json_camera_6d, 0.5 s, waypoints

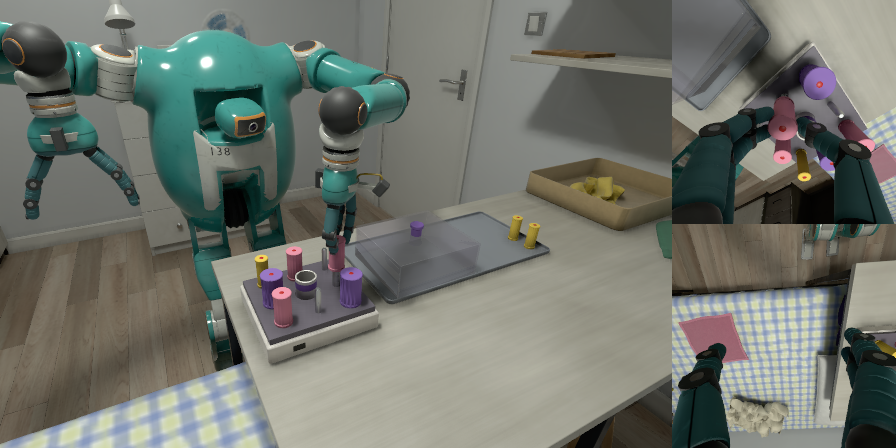R -421 -36 659, 0 89 46, 91 -19 38, 126, tips 0 -75 146, 12 74 147, -12 74 147. L 2 30 719, -3 87 50, -31 46 -83, 23, tips 0 21 145, 12 -19 146, -12 -20 147. Base. Camera 1310, 0 -89 -46
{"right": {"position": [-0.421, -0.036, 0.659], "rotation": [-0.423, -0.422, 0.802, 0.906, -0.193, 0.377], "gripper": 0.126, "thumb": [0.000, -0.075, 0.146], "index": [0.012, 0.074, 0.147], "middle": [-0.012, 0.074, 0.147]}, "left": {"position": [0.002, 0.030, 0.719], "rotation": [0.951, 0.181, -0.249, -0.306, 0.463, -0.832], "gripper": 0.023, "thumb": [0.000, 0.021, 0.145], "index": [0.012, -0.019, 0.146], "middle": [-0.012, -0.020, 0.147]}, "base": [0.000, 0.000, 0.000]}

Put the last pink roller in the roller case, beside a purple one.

{"right": {"position": [-0.421, -0.037, 0.659], "rotation": [-0.423, -0.422, 0.802, 0.906, -0.193, 0.377], "gripper": 0.126, "thumb": [0.000, -0.075, 0.146], "index": [0.012, 0.074, 0.147], "middle": [-0.012, 0.074, 0.147]}, "left": {"position": [0.002, 0.066, 0.738], "rotation": [0.951, 0.179, -0.250, -0.306, 0.461, -0.833], "gripper": 0.008, "thumb": [0.000, 0.011, 0.142], "index": [0.012, -0.012, 0.144], "middle": [-0.012, -0.011, 0.144]}, "base": [0.000, 0.000, 0.000]}
